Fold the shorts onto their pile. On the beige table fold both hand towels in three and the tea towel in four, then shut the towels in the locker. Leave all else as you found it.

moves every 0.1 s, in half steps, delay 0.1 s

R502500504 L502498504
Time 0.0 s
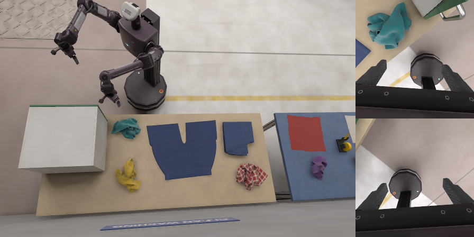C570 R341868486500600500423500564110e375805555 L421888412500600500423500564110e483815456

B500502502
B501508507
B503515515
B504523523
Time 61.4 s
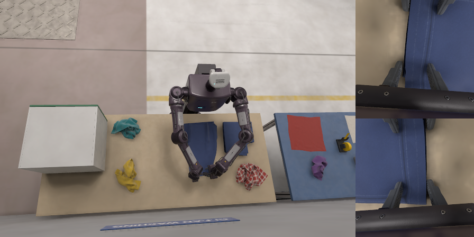C570 R586965287520597513519509402048e542859339 L613965290479598504481492598049e660856343

hold
R499506506500500500493 L501504506500500500492
R499506508500500500490 L499504508500500500490
R499506510500500500490 L499504512500500500490
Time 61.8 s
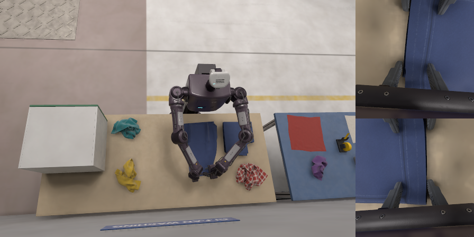C570 R586965287520597513519509402049e542859339 L613965290479598504481492598049e660856343

R497506514 L497504514
R498506516500500500490 L499504512500500500490
R497506512500500500490 L499504510500500500490e494500497
R497506512500500500490 L499504510500500500490
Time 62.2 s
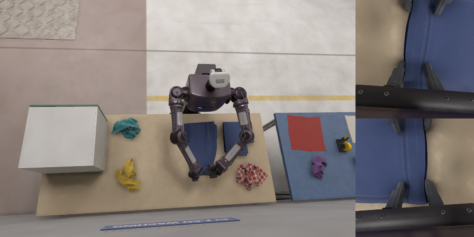C570 R586965288520597512519509402039e540858339 L612965292479598504481492598039e661856344

R497506512500500500490 L499504512500500498490
R497506510500500500490 L499504510500500498490
R497506510500500500490 L499506510500500500490
R497506510498500500490 L499504510500500500490
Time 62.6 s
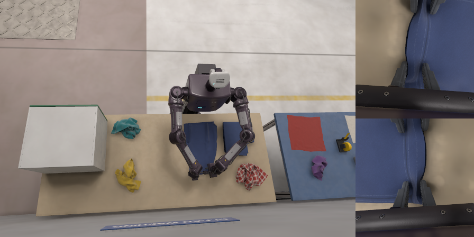C570 R586965290520597513519509402021e538858338 L612965293479598504481492598029e661854343

R497506512498500500491 L499504512500500500490
R497508514500500500493 L499504512500500500490
R495508513502500500494 L501506510500500500490
R497510510502500502495 L501506508500500500492
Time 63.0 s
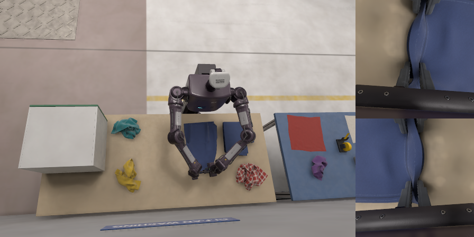C570 R586964291521597512519508402010e536857338 L612965295479598504481492598017e663854344

R497510510500500502495 L501506506500500500493
L503506506500500498493
R497510508 L503506506500500498494
L501506506502500500494
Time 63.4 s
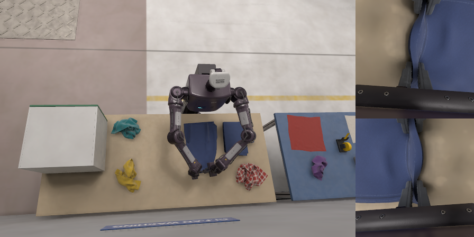C570 R585964291520597512519508402009e535857338 L612964295479598504481492598011e663854344

L503506506502500500494
L503508508500500500494
hold
hold
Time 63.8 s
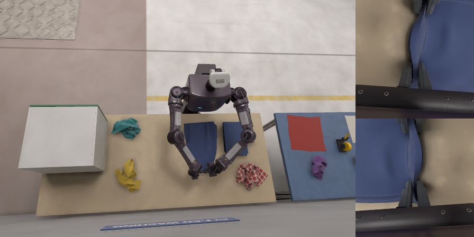C570 R585964291520597512519508402009e536857338 L612964295479598504481492598011e663854344

L501506506502500498500
hold
hold
hold
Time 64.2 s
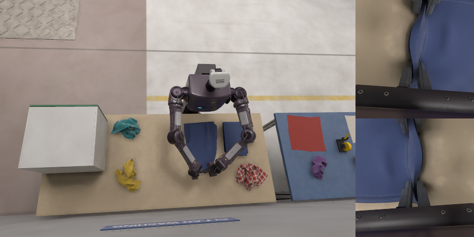C570 R585964291520597512519508402009e536857338 L612964295479598504481492598011e663854344

R497486512500500500500 L501482508498500500500
R497460514498500500500 L501456512496500500500
R495446515494500501500 L499442514496500498500
R498440518494500501500 L498438516494502499500
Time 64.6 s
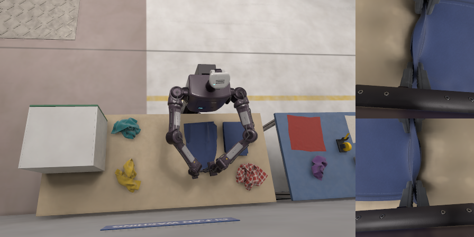C570 R585961292520597511519507402006e532854338 L612960296479598503480493598008e666851344

R498440522492500499500 L498440520492502499500e525458506
R496442522490500499500 L498442522490502501500
R496444524490502499500e463460508 L498444526490502501500
R497446528490502501500e465462509 L499446528490502499500
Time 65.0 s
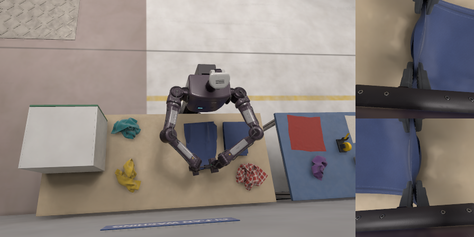C570 R585948296521598505519501402006e521845339 L611948300480598497482499598007e674842346

R497450532490502501500e467472511 L497450530490502499500
R495454537490502499500e461476516 L495454537490502499500
R496454539488502499500 L496454539488502499500
R494458543488500499500 L496458543488502499500
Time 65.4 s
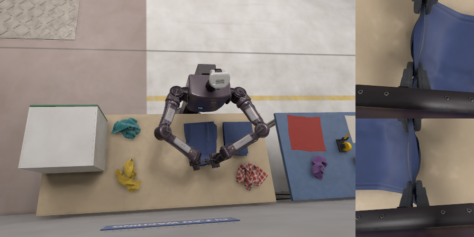C570 R584937302521598496517493402006e512837342 L610936306480597489483507598007e680835350

R494458547488500499500 L494458547488500499500
R494466547490502499500 L494466547488500499500
R497480530494502501500 L497480530e511488507
L499492510498502500500e498490500
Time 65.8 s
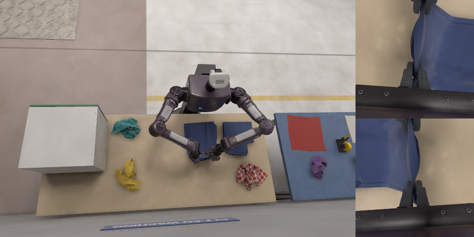C570 R583928312522597487516484403006e503833346 L609928316481596480484517597007e686831354

R500500500
hold
hold
L500498504
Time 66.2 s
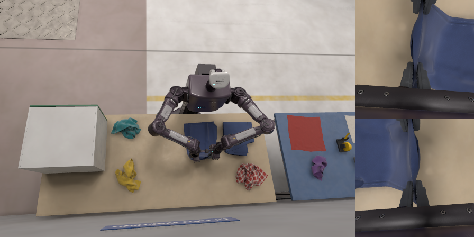C570 R583927313521597487516483403006e503832346 L609927316480596480485517597007e686829354

L501498506
R500498504
R500498504
L500498502
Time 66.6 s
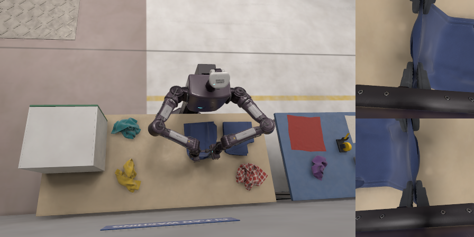C570 R583927313522597486516483403006e503832346 L609927317480596480485518597007e686829354

hold
hold
B497500500
B487499500
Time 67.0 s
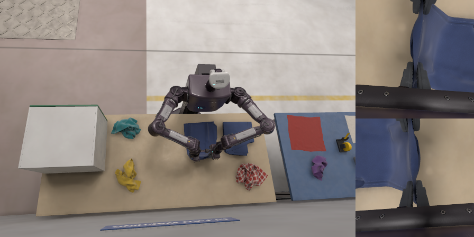C570 R583927313522597487516483403006e503832346 L609927317480596480485517597007e686829354

B473497500
B460496501
B450495501
B443495500
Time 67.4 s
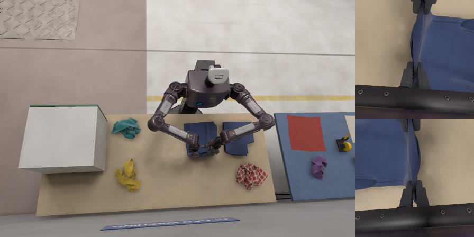C570 R581927326522597487516483403006e501831357 L608927330480596480485517597007e685829365

B440495500
B440495500
B444495501
B452495501
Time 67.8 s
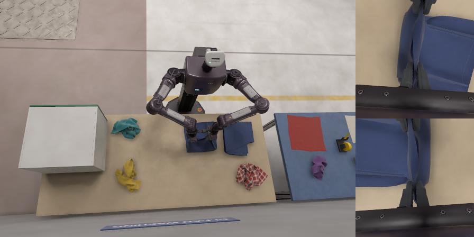C570 R578927353522597486516483403006e498832382 L604927357480596479484518597007e682829391

B462496500
B474498500
B487499500
hold
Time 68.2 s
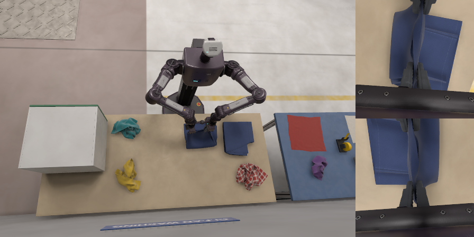C570 R576927368522597486516483403006e496832399 L602927372481596479484518597007e679829408

hold
hold
hold
hold
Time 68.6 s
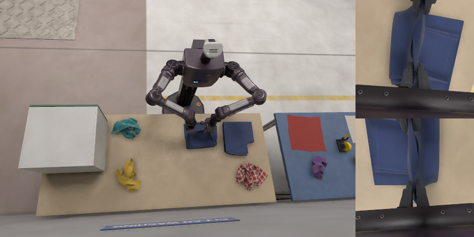C570 R576928366521597487516483403006e496832400 L602928370480596480484517597007e679829409

hold
hold
hold
hold
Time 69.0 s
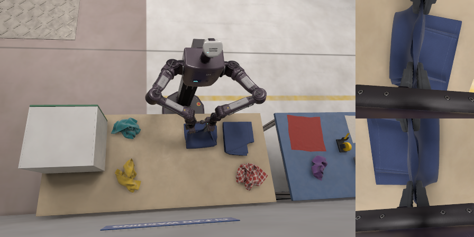C570 R576927368522597486516483403006e496832400 L602927371480596480484518597007e679829409

hold
R496512524490504499500 L496512522490502499500
R494528543482506498500 L494528541482506498500
R495538551478506496500 L495536549480508498500
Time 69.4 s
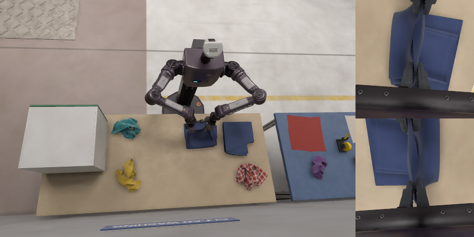C570 R576929370522596482514478403006e495832401 L602930374481595476486522597007e679830409

R494540547478508498500 L494538543480506498500
R496542541480508498500 L496542539480506498500
R495544537482504498500 L495544537480506498500e483528486
R495546533482504498500e504530498 L497546534482504498500
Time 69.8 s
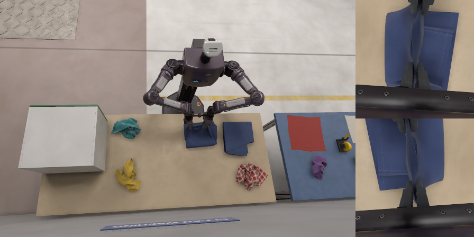C570 R574939380523591466509463407006e492839401 L601938383481591462491537593007e679835407

R497548532482502498500 L497548532482502498500
R499550530482502498500 L497550530482502498500e493564493
R499552528484502498500e489566509 L497552528482502500500e509580505
R498552524482500498500e478574518 L498552524482502500500e505570510
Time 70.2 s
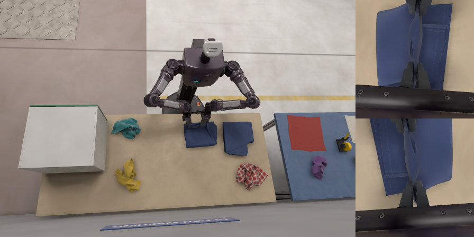C570 R574950386523585454506451413006e494847400 L599950389482585451494549587007e675845404

R498548520482502498500e487560515 L498548520482502498500
R495530513488502499500e501530506 L497530512
R496510504e498510502 L498510504496500500500
hold
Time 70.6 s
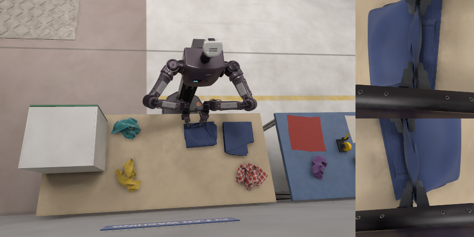C570 R573958389523580445505443418006e491859403 L599958392482580443495557582007e673855404

L502498502
hold
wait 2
R502500500 L500500500
hold
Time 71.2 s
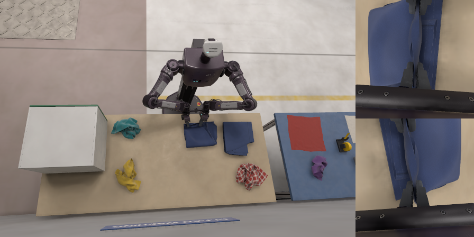C570 R573958389524580445505443418006e491859403 L599958392482580443494557582007e673855404

hold
hold
R499500510 L499500510
R498502516500502500504e494508505 L498502518500502498504
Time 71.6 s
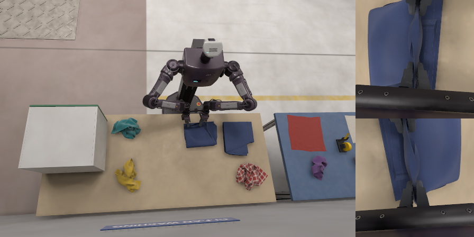C570 R573958389524580445505443418006e491860403 L599958392482580443494557582007e673855404

R498502516e489514509 L498500518
R497498512498500498518e489512511 L499498512500500500517
R499496510e491504507 L499498510
R499496510500500500517e496500502 L499496510500500500509
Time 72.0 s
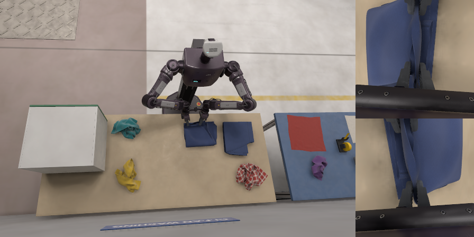C570 R573959392524580445504442418015e489862404 L599959395482580443495557582023e672857404

R500498516504500502500e494506505 L500496516502500500500
R498498524506500501500e491510509 L498498522506500499500
R497498532508500499500e487508511 L497498530508500501500
R497498536508500499503e489508511 L497498536508500501503
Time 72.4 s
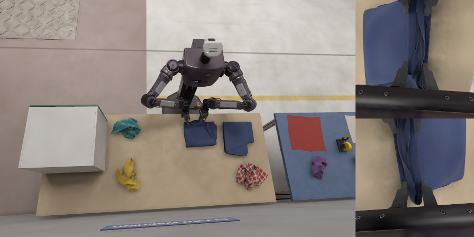C570 R572958396523582448505445417025e488863406 L598958399482582446495555584025e673859405

R496498539508500501500e491510509 L496500539508500499500
R495500537508500501500e491512511 L495500537508500499500
R497500530508500499500e489510511 L497498532508500501500
R498498524510500499505 L498496524510500501505
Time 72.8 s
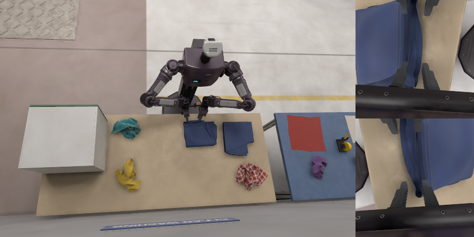C570 R571958403523585453505451413028e486865408 L597958407482585451495549587028e675863407

R502488516516500500500 L497488514516500500500
R501476510524500502503 L499476510522500502503
R497464506528500501500 L501464506526500502500
R498454504526500504503 L500454504528500499503
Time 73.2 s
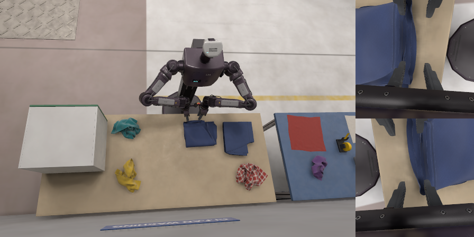C570 R571954406523591466505464407036e483868411 L597954410481591463495537593036e679866410

R498452502524500504500 L500450502524500498500
R500452502521502506500 L502452502520500496500
R500454498515502509500 L506456499515498493500
R499456494509500511504e531458467 L509458493509498491504e482454484
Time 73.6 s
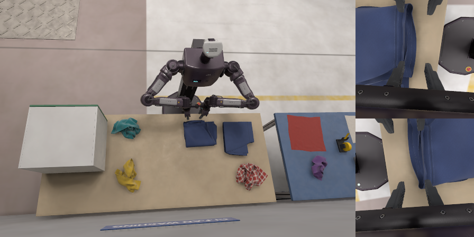C570 R571944406520596481505480402039e485863408 L597944410482596479495520598039e680860409

R497456488505500512500e533442467 L515458489507498489500e484438483
R496458482505500512500e534436473 L520456482507498489500e491428489
R496458476505500512500e528436477 L524456478507498489500e493424495
R495456472505500512504e525434484 L532458473507498489504e498424504
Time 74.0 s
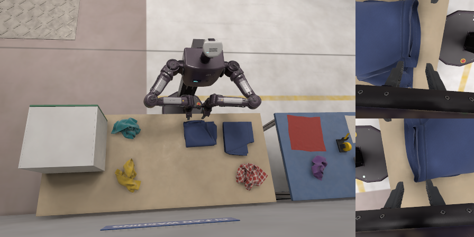C570 R570935403512598486507485401043e491852402 L601935406490598485495515599043e677847406

R493456469507500511500e525428490 L537456466507498489500e509432513
R492456463507500511500e526422494 L541456462507496489500e514436519
R494456456505500512500e526422500 L544456460507498489500e510440519
R492454453505500512504e528424503 L550456453507498489504e510440523
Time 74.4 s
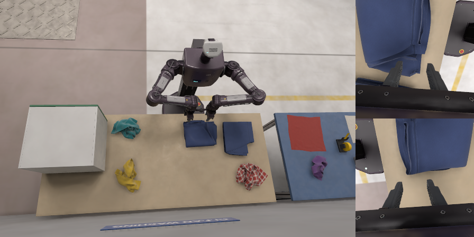C570 R569926395503599490508490401047e497836399 L609925398498599490494510599047e679832408

R489454451505500512500e531426507 L553456449507498489500e506440526
R489454447505500512500e533432509 L557454444507498489500e502444524
R488454441507500511500e537442509 L561454440507498489500e502460520
R488456437507500511504e541448508 L564454438507498489504e497466514
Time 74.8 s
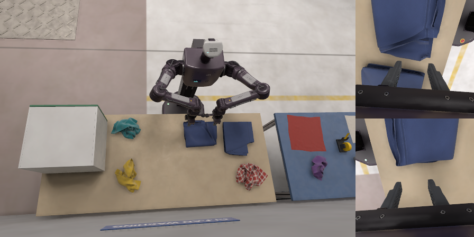C570 R566916383494600494508495400051e503820401 L622916386506600496493505600051e681819414

R488454433505500512500e543460506 L568454433507496489500e491470511
R488456435503500510500e547466504 L564456436505498489500e480468506
R490474461503500506500e532478503 L539474462503500492500e482478502
R495490488 L513488489500500496500
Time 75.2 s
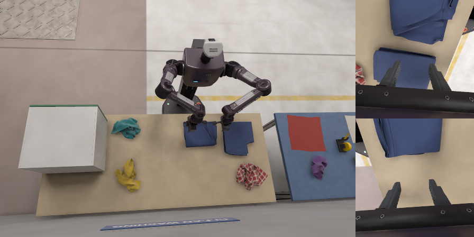C570 R564907368487599499508500400055e512810403 L636906372513599501491500600055e680812417

hold
L496498504
hold
hold
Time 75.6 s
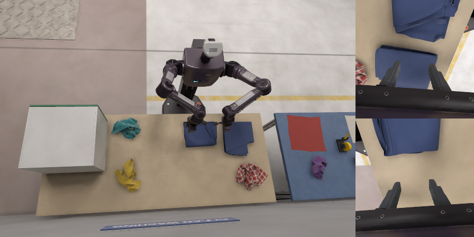C570 R564906368486599499509500400055e513809403 L636906372514599501491500600055e679810417

hold
R498502502 L498502502
L496500502
hold
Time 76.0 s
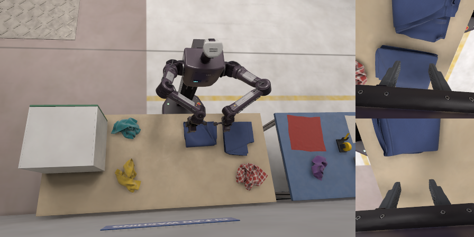C570 R564907368486599499509500400055e513809403 L636907372514599501491500600055e679810417

R498498502
hold
R509518489502500496500 L491518489502500498500
R527552465507502485500 L475552464505502493500
R535576448510504479500 L465576447509504491500
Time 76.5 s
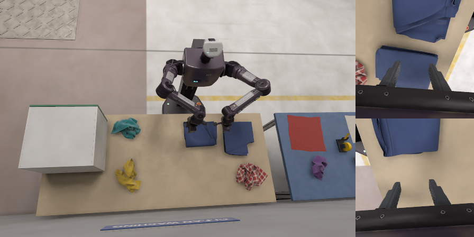C570 R565908367488599499509500400055e514810402 L636908371514599501491500600055e677811415

R535582446510506477500 L463582445511504491500
R532580455510506475500 L465578453509504489500
R531574465508504475500 L469574465507504489500e402558459
R527570471508504477500 L475570472507504491500e405562469
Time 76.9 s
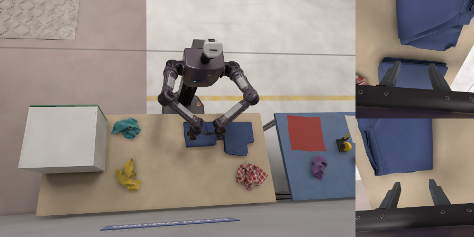C570 R573926356504600508505508400055e517825395 L628925359522597509494492600055e658822402

R524570478510506477500 L482570478509504491500
R518570482508506479500 L484570481507504491500
R513570487504504484500 L487570487503502494500
R509568493503502490500e524552494 L491568495502502498500
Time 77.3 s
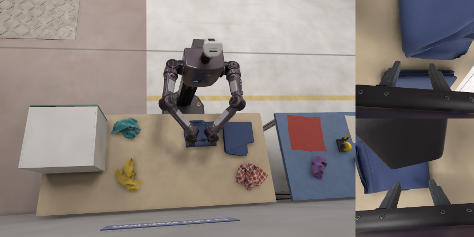C570 R578941350521597515503514401055e519839392 L624941353529595515496485599055e639836397

R508566499 L496566498
R506558501 L500558500
R504550502 L500548502e476564506
R500540502 L500538502e479560508
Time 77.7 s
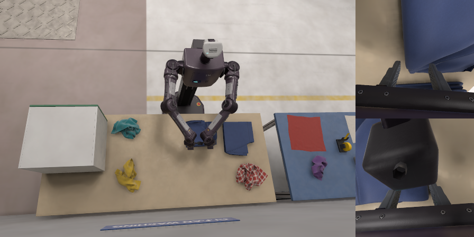C570 R580956349525595517503516401055e523849392 L622956351530594516497484599055e631849397

R500530502 L500532504e477548508
R500522502 L500524504e481536508
R500516504 L501516506
R498508504 L503508506
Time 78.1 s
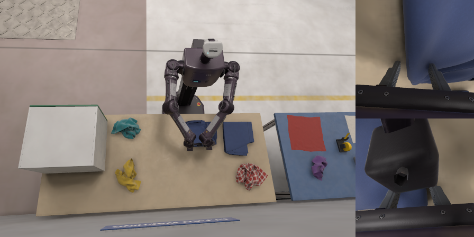C570 R580964348525595516503516401055e526855392 L622964351530594516497484599055e629859398

R498506504 L503506506500500500500
hold
hold
R499506506500500500492 L503506508502500500492
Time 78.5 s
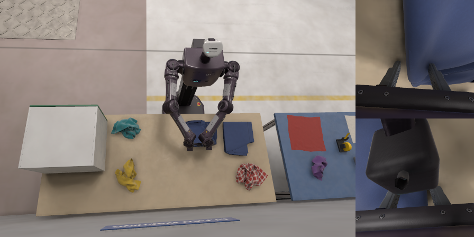C570 R580964348525595516503515401055e527855392 L622964351530594515497485599055e628860399

R499506508500500500484 L503504512502500500485
R499504512 L501504514
R499504514500500502476 L502504516502500502476
R499504514 L502504520
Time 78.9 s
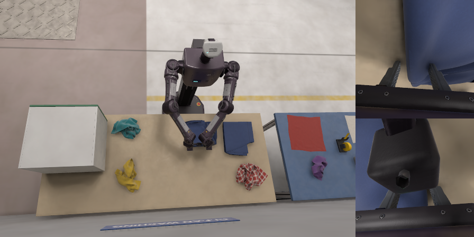C570 R580964349526595516504515401049e526855392 L622964351531594515497486599056e629859398

R497504508500500500490 L504502518502500500480
R499506510500500500490 L503502510
R497506510500500500490 L503504512500500500490
R497504514500500502490 L503502514
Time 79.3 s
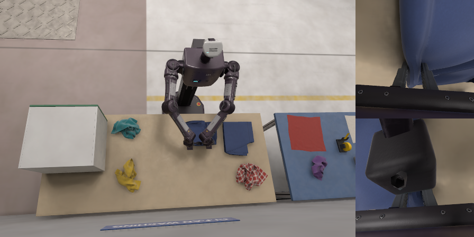C570 R580964350526595516504515401025e525854392 L622964353530594515497485599025e631858398

R497506514500500502490 L502504516500500500491
R497506514 L503504514
R497506514502500500493 L503504514502500500493
R497506512502500502493 L503504514502500500493
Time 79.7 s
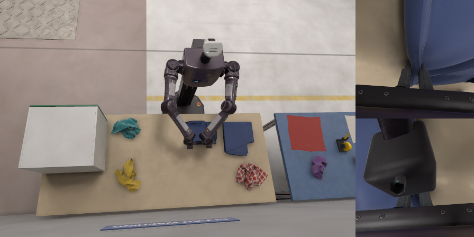C570 R580964352526595515504515401014e523854392 L622964354530594515497485599013e633856397

R495506513500500502494 L503506514500500500494
R497506512500500502494 L503506512500500500494
R497506508500500502494 L503504510502500500494
hold
